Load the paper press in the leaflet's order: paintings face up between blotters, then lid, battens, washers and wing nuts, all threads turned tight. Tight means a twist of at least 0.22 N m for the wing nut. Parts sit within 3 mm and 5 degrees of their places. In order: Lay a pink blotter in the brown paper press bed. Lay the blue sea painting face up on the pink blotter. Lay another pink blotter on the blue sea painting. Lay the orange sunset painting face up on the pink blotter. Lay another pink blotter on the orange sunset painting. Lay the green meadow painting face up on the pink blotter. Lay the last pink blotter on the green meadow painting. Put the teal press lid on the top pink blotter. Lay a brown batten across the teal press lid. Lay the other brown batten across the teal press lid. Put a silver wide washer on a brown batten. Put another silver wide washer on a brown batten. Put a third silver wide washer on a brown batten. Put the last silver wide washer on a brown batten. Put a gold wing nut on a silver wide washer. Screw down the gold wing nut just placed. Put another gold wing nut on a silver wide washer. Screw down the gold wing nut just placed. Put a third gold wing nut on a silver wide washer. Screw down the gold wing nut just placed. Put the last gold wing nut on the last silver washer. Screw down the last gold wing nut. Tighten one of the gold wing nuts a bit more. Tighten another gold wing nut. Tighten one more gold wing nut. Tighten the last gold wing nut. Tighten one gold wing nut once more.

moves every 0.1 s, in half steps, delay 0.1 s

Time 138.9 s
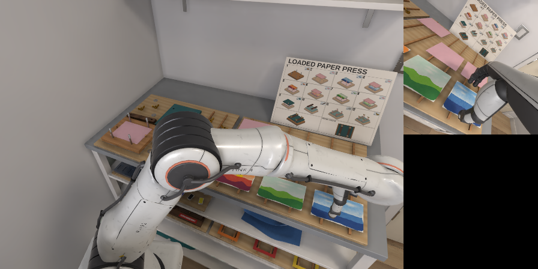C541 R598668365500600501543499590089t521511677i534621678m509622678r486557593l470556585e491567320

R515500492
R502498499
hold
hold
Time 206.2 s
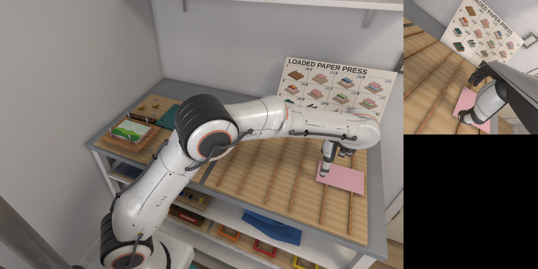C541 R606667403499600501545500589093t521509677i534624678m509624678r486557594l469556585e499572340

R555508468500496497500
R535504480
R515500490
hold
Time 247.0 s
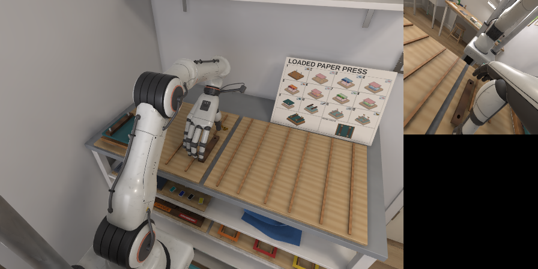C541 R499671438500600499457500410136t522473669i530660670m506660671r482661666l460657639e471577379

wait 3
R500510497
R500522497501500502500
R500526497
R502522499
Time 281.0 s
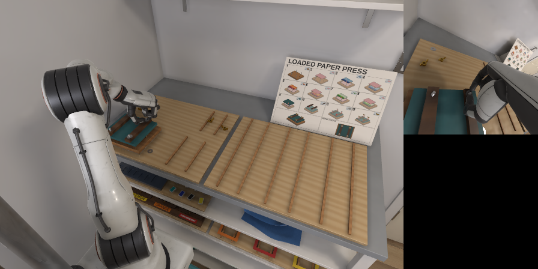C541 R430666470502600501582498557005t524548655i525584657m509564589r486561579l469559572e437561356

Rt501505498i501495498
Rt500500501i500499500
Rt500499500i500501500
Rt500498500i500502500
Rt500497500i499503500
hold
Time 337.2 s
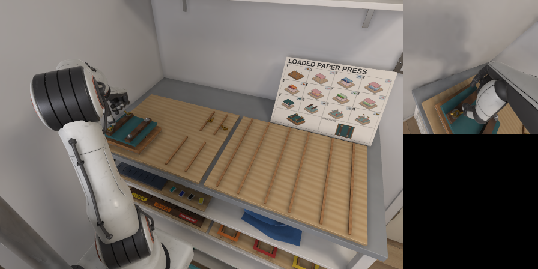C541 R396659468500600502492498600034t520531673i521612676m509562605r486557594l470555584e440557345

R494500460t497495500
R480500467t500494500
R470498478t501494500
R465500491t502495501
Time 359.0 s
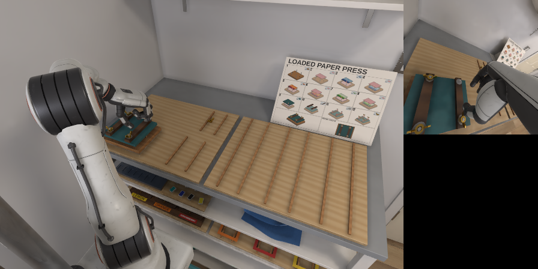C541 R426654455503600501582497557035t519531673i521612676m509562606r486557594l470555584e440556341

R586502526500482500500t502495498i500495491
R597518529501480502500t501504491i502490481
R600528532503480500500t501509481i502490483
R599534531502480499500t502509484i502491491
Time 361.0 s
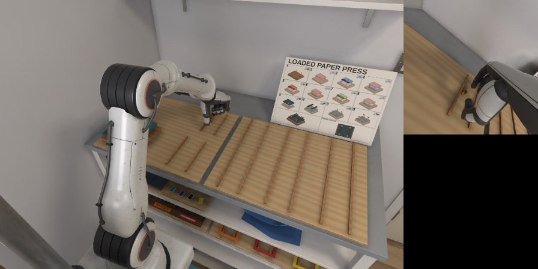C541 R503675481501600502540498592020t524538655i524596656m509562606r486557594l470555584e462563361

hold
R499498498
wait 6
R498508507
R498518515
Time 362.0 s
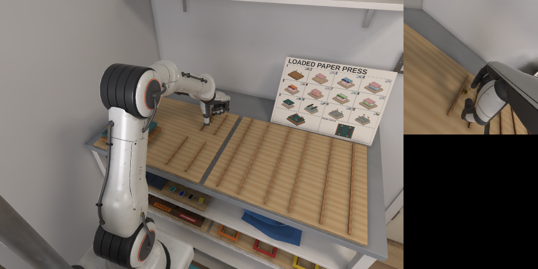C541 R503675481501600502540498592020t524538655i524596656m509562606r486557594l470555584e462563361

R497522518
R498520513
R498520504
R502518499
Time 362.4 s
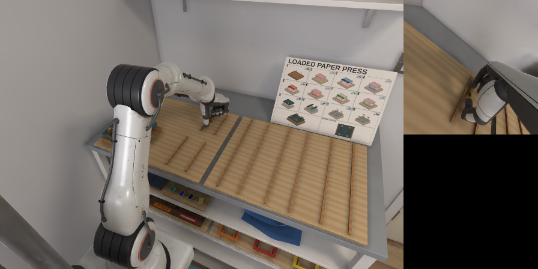C541 R502681485501600501540498592020t524538655i524596656m509562606r486557594l470555584e463566366

hold
R500502497
hold
hold
hold
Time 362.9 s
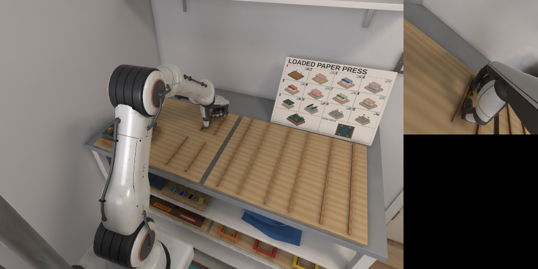C541 R502683485501600502540498592020t524537655i524596656m509562606r486557594l470555584e464567367

Rt500505500i500495500
hold
Ri500495500
Rt500502500i500495500
Ri501495500
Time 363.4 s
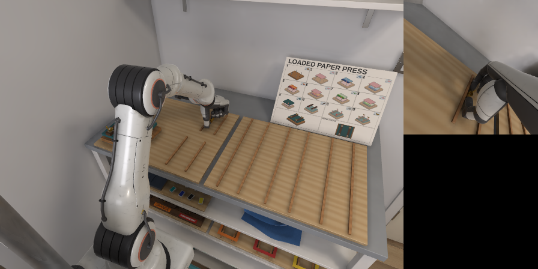C541 R502683485501600502540498592013t524542655i524591656m509562606r486557594l470555584e464567367

Rt500502500i501495500
Rt500503500i501495500
Rt500504500i500495500
Rt500504500i500495500
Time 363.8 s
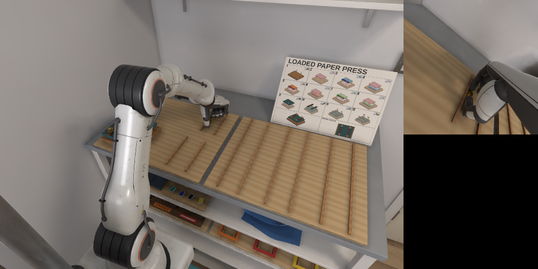C541 R502683485501600502540498592007t524545655i526585657m509562606r486557594l470555584e464567367

Rt500504500i500495500
Rt500500499i500499499
Rt501501498i501498498m500500498r500500498l501500499
Rt501504497i501496497m500499495r500500496l501501496
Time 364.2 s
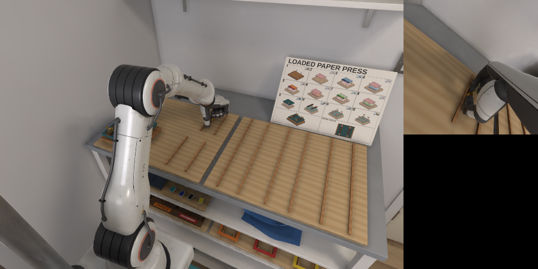C541 R502683485501600502540498592004t524547655i526582657m509562605r486557594l470555584e464566367

Rt501505498i501495498r500500496
Rt500505498i500495498m500500495r500500496l501501496
Rt500505499m500500495r500500496l501501497
Rm500500496r500500496l500501497
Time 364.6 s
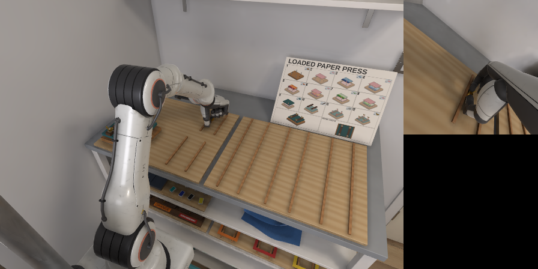C541 R502683485501600502540498592002t525548654i526581656m509562599r486557589l470557579e464567367

Rt500502500i500497500m500500496r500501496l500500497
Ri500498500m500501496r500501496l500501497
R502496499r499502498
R502490499m500501500l500501500
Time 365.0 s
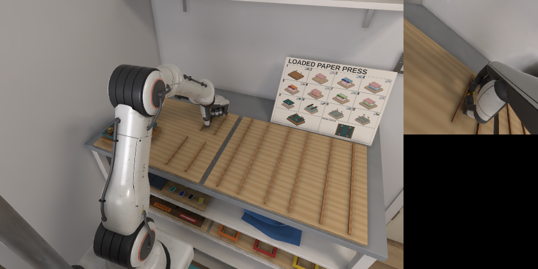C541 R502683485501600502540498592003t524548655i526581657m509562593r486558584l470558575e464566367

R497482497l500499501
R488470495
R468466491
R444466488
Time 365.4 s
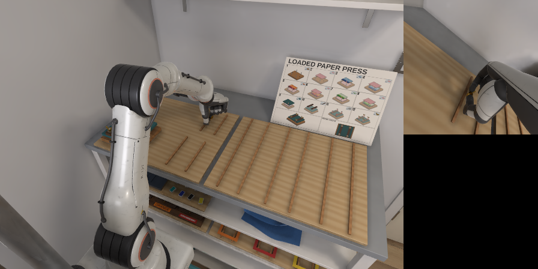C541 R500678484501600502540498592003t524548654i526581657m509563594r486559584l469557576e463565365

R423466485m500500501
R412468481i501496498
R409470481498502501500t501504499m500500499r500501498l501501499
R408472480498502501500i501495497m500501497r500501497l501501498
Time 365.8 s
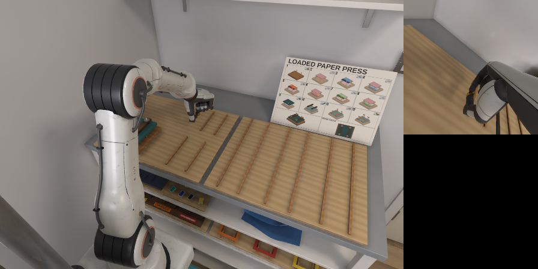C541 R483671481502600502540497592003t524548655i526581657m509563594r486559584l469557576e456561358

R408472480t501505498i501495497m500501496r500501497l500501497
R405472479i501494497r500502498l500501498
R406472481498502501500t500505498m500500498r500502498
R405472479t500506498
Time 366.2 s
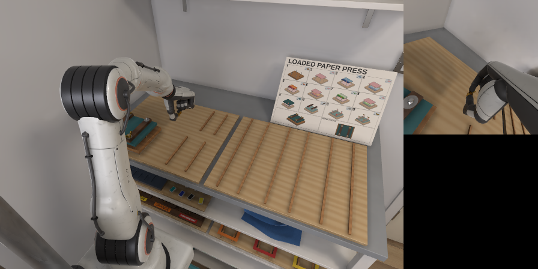C541 R463665477502600502541497591003t525548654i526581656m509564590r486561580l469559573e450558350

R405472479
R408474480498500501500
R412478481
R420488482
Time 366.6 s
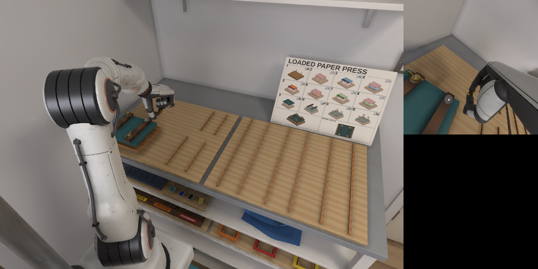C541 R442660473502600503542497591002t524548655i526581656m509564589r486561580l469559573e446556345

R441498488498500501500
R464510492
R482514495
hold
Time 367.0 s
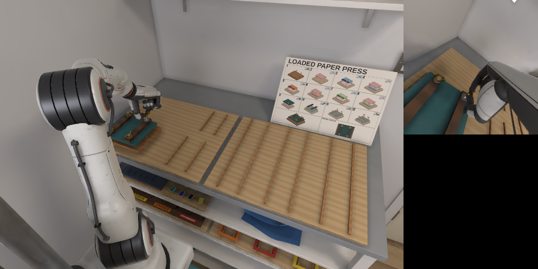C541 R431660471502600502543497590002t524548655i526581656m509564589r486561580l469559573e443556344

Rt501504498i501496498l501500499
Rt500502499i500497499m500500501r500499501l501500501
Rm500499503r500499502l501499502
Rm500499504r500499503l501499503
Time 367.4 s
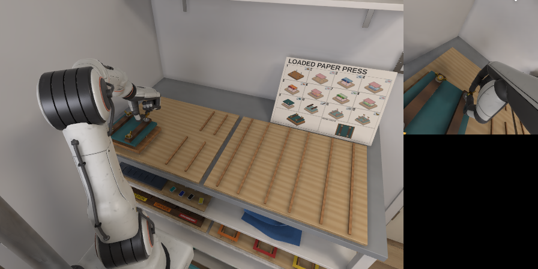C541 R431661470502600502542498591003t524548654i526581657m509564590r486561580l469559573e443556344

Rt501503499l501499502
hold
R504498499m500500502r500499501l501499501
hold
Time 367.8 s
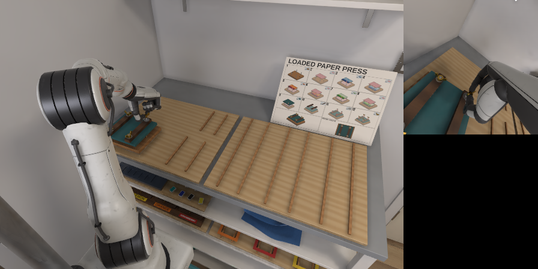C541 R431661471502600502542498591003t525548655i526581657m509563593r486560583l470558575e443556344

R502498499
hold
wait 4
R500500497
R500506497
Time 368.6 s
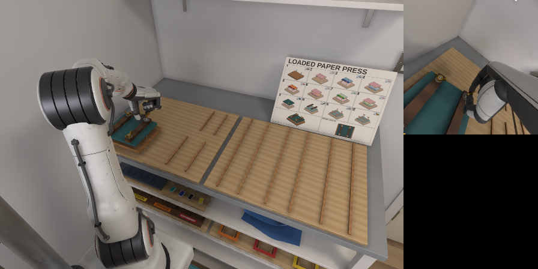C541 R431661471502600502542498591003t525548655i526581657m509563595r486559584l470557576e443556345

R500508497501502502500
R502508499
R503506497500500500500
R503506497
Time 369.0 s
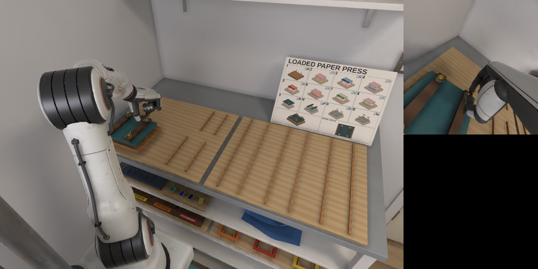C541 R431663471501600502543497590003t525548655i526581657m509563595r486559584l470557576e443557345

R503508497
R502496499t500504499i501496498m500500499l500501500
R500490497t500503499
hold
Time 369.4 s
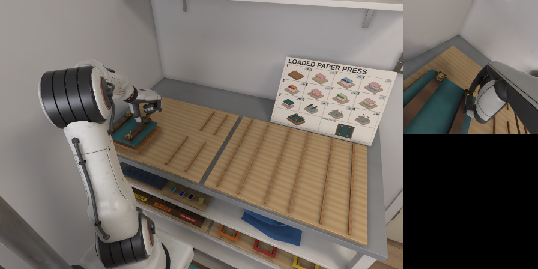C541 R431664471501600502543498590003t525548655i526581657m510563595r486559584l470557576e443557346

Rm500500501
Ri500497499
hold
hold
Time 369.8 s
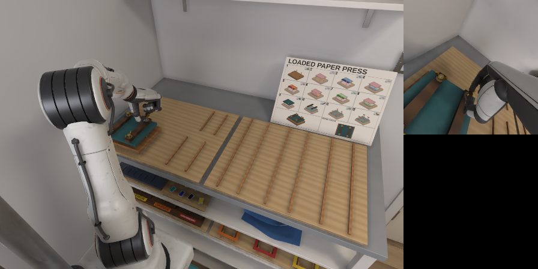C541 R431663471501600502543498590003t525548655i526581656m510562595r486559584l469558576e443557345

R502500499
hold
R503500497
R502500496
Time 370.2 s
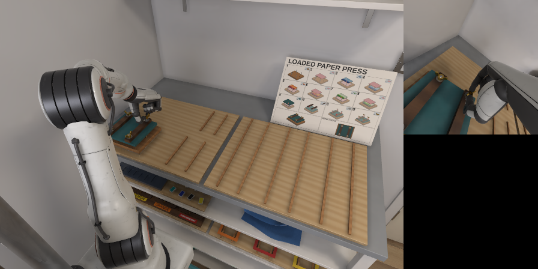C541 R431663471501600502543498590003t525548655i526581657m510562595r486559584l469558576e443557346

R500500497
R502502499
hold
hold
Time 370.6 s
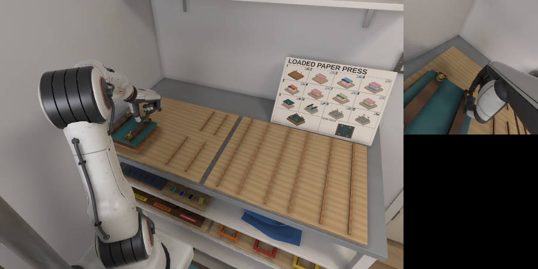C541 R431664471501600502543498590003t525548655i526581657m510562595r486559584l469558576e443557346

R500500497
hold
R500502497
hold
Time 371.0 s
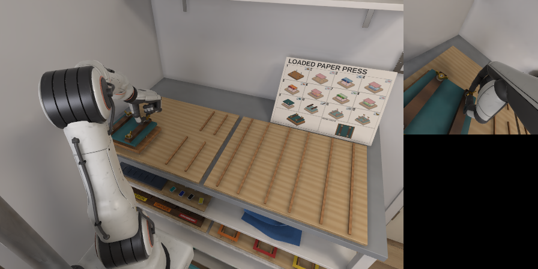C541 R431664471501600502543498590003t524548655i526581657m510562595r486559584l469558576e443557346

R502500499i501496498
R502502499i501495497m500500499
Rt501504499m500501498r499501498l500500499
R502500496t501505499i501495498m500501496r499501497l500501498
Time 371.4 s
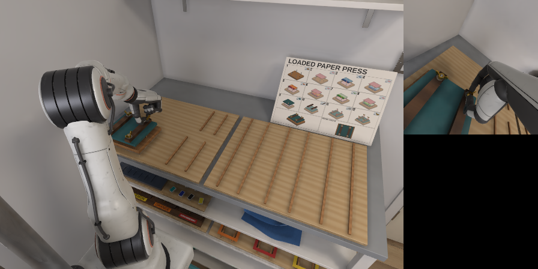C541 R431665471501600502543498590002t524548654i526580656m510563594r486559584l469558576e443557346

R502500499i501494498l500501497
Rt501506498i501494497m500500497r500501497
hold
Ri501494497r500501499
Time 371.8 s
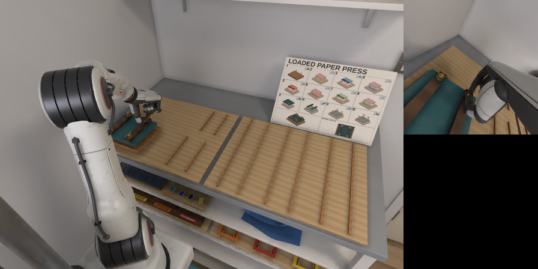C541 R431665471501600502543498590002t524548655i526580656m510563590r486560580l469559573e443557346

hold
R502498499
R500496497
hold
Rt501504499i501496498
R503500497i501495498m500501499
Rt501503499i501497498m500500501
R502502499t500502499i500497499m500499503r500499502l501499502
R500502497m500499504r500499503
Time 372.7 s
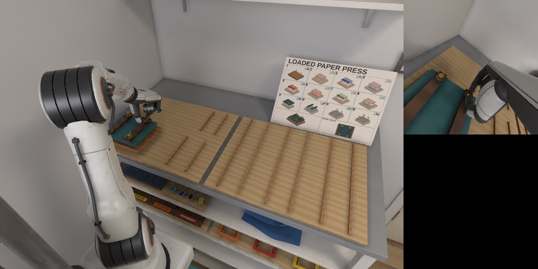C541 R431665471501600502543498590003t525548655i526580656m510564589r486561580l469559573e443557346

R500498497t500503499l501499502
R500496497t501504499i501496498
R499498498i501495498m500500499r500501499l501501500
R500496500t501503499i501497498l501500500
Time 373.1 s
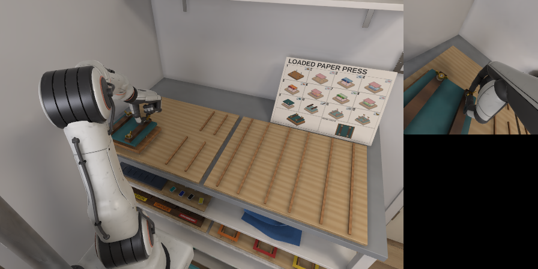C541 R431665471501600502543498590002t524548655i526581657m510563593r486560583l469558575e443557346

R502494499i501496498m499500501r500500501
R502496499t501504499m499500501r500499500
R502500499t501503499
Ri500497499r499500500
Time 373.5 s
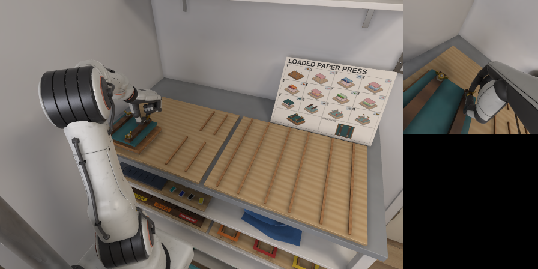C541 R431664471501600502543498590002t524548655i526580656m509563593r486559583l470558575e443557346

R502502499m500500501r500500501l500500501
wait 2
R503500500t501504499l501500500
R504498499t501505498i500496498m500501499r500501498l501501499
R503498497i501495498m500501497r499501497l500501498
Rt501506498m500501497l500501497
R503500497i501496498m500500497r500501498
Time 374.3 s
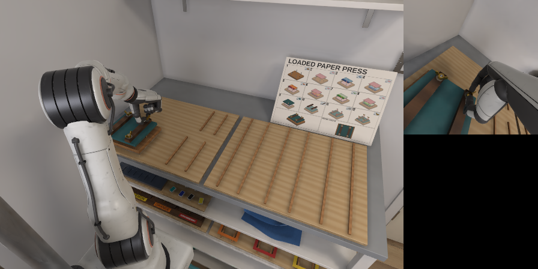C541 R431664471501600502543498590003t524548655i526580656m509563592r486560582l469559575e443557346

R503502497t501504499i500498499m500500499l501500500
Rt501503499m500499502r500500501l501499502
Rt501504499i500497499r500499502
R505498496
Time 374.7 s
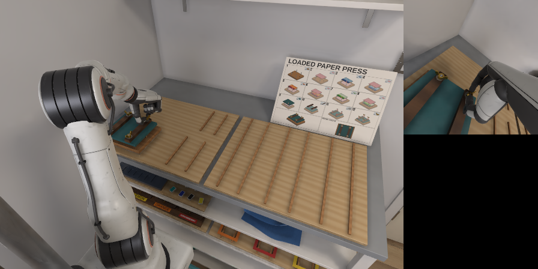C541 R431665471501600502543497590003t525548655i526580656m509563591r486560581l469558574e443557346

R502498496t501505498i501496498m500501499r500500499l500501499
Rt501506498i501495498r499501498l500501498
Ri501494497m500501498r499501498
R502502499t500505498i501495498r500501498
Rt500503499i501497499r500500499
R502502496i500496499m500500501
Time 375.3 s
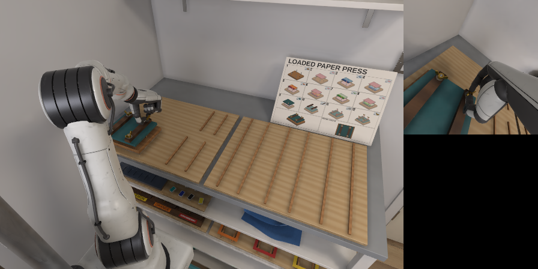C541 R431665471501600502543498590003t525548655i526580656m509564590r486561580l469559573e443557346

R502500496t500505498i500496498
R500498494i500495497m500500499
R500498497t500506498i501494497r500501499
R502500499
hold
R502502499t501503499i501496498
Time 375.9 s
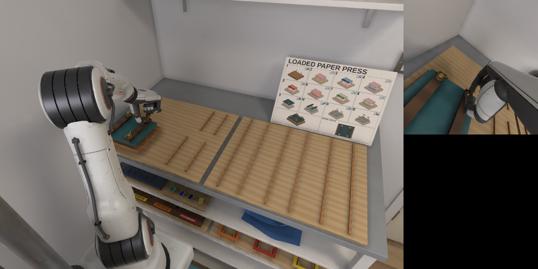C541 R431665471501600502543498590002t525548654i526580656m509564589r486561580l469559573e443557346

Rt501504499i501495498
R500502497t501505498
R498498494t501506498i501494498
hold
R497498497
R499496498i501493497
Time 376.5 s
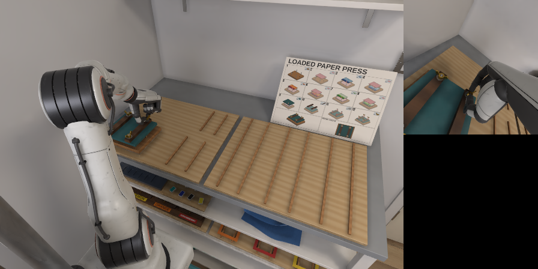C541 R431664471501600502543498590002t525549654i526581657m509564589r486561580l469559573e443557346

hold
R499500498
hold
R500500497
R502502499
hold
R502500499
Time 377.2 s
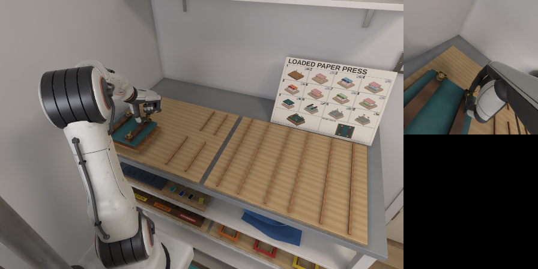C541 R431664471501600502543498590002t525549654i526580656m509564589r486561580l469559573e443557346

hold
R503500497
hold
R500498500
R500496503
R501496502
R501494502
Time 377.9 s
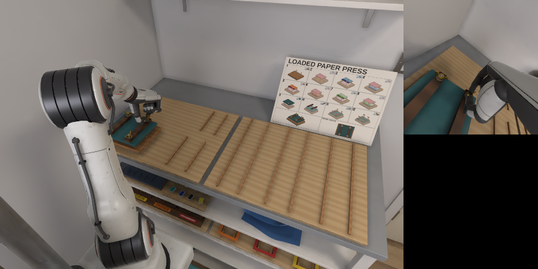C541 R431664471501600502543498590002t525548655i526579656m509564589r486561580l469559573e443557346

hold
R502496499
R502498499
R502500499
R502502499t501505498i500498499
Ri501497499
R503500500t501506498i501496498
R503498503
R506498500t501507497
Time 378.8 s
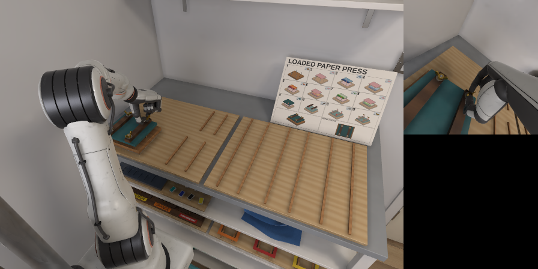C541 R431664471501600502543497590003t524547655i526579656m509564589r486561580l469559573e443557346

R503498497
hold
R503500497
R503502497t501505498i500498499
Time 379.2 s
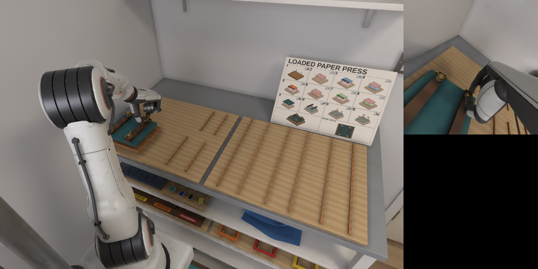C541 R431664471501600502543497590002t525548655i526579656m509564589r486561580l469559573e443557346

Rt501506498
R506502500i500497499
R507498502t501507497
R505498496
hold
R502500496i501496498
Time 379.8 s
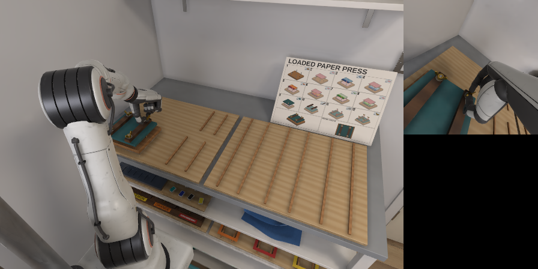C541 R431664471501600502543497590003t525548655i526579656m509564589r486561580l469559573e443557346

R503502497
R503502497
hold
R506500498
hold
R503500497
hold
R502502499
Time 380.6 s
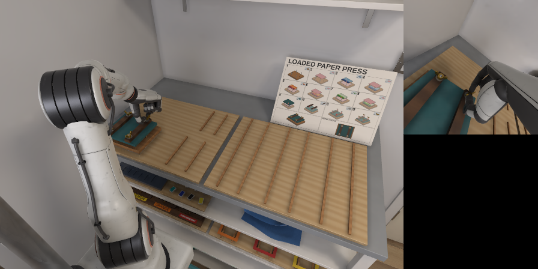C541 R431664471502600502543497590002t525548654i526579656m509564589r486561580l469559573e443557346

hold
R503502497
R505498496
hold
R503500497
R500502497
hold
R503504497
R505502496
R503500495
R502500496
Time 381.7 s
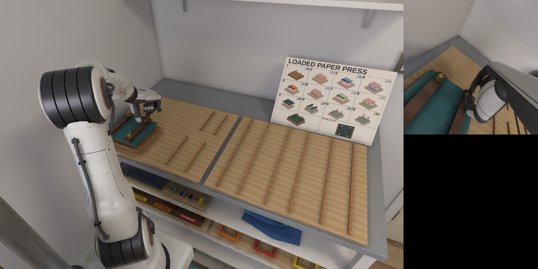C541 R431664471501600502543497590002t525549654i526580656m509564589r486561580l469559573e443557346

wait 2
R500502497
hold
R502502496
R503500495
R505498493
R503496492
R502496496
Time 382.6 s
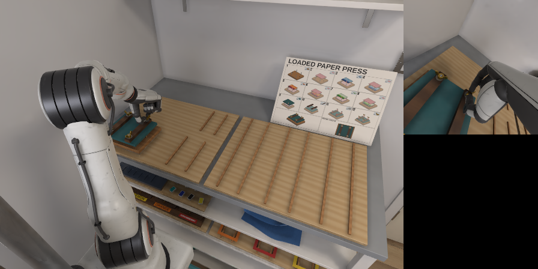C541 R431664471501600502543497590001t525549654i526580656m509564589r486561580l469559573e443557345

R500500497
Ri501494497
R500502497t500503499l500501499
R500504497t500504499
R500502497
R499500496
R500498497
R500500497
hold
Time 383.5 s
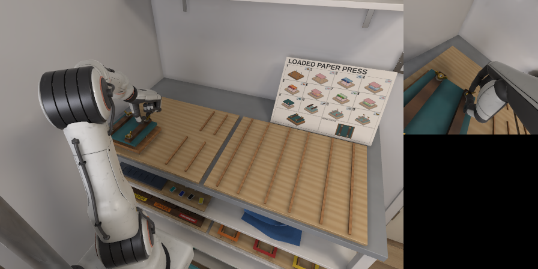C541 R431664470501600502543498590001t525550654i526580657m509564589r486561579l468560572e443557345

R500502497t501503499
R502502499
R500500497
R497498497
R499498498t500504499
hold
R500500500
R500502500
hold
R499500498
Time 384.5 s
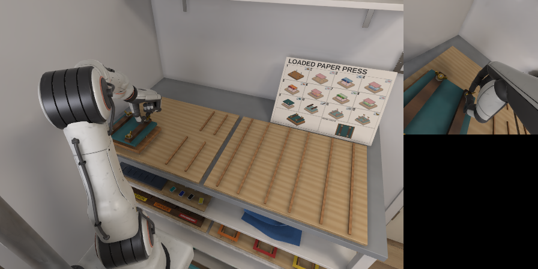C541 R431664471501600502543498590001t525550654i526580656m509564589r486561579l468560572e443557346

R497498500
R498498501
R500500500
R502500499
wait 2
R498498501
R501496502
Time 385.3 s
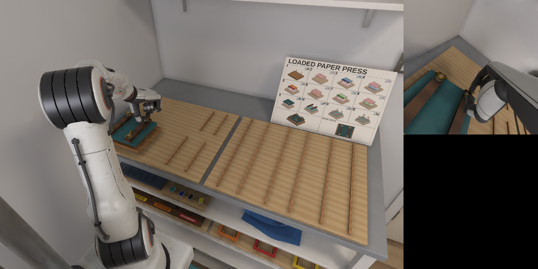C541 R431663471501600502543498590001t524550654i526580656m509564589r486561579l468560572e443557346

hold
R502500499
hold
R502502499
